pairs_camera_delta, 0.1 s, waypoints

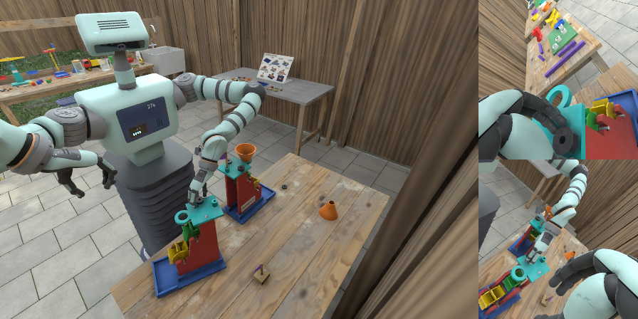R -296 57 454, -6 78 62, 75 -38 54, 34, tips 13 16 104, 20 63 105, 6 62 105. L -136 137 775, 2 81 59, 49 -52 70, 41, tips 13 -13 105, 20 -66 106, 5 -66 105. Base. Camera 867, -3 -81 -59

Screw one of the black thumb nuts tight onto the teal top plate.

R: position x=+0 y=+1 z=+0 rotation rx=+0.1 ry=+0.0 rz=+0.1 grip=+1 thumb thumb_x=+0 thumb_y=+0 thumb_z=+0 index index_x=+1 index_y=+0 index_z=+0 middle middle_x=+0 middle_y=+0 middle_z=+0 | L: position x=-1 y=-1 z=+0 rotation rx=-0.2 ry=-20.7 rz=-14.8 grip=-1 thumb thumb_x=+0 thumb_y=+0 thumb_z=+0 index index_x=+0 index_y=+0 index_z=+0 middle middle_x=+0 middle_y=+1 middle_z=+0 | base forward=+1 left=+1 turn_left=+0.0
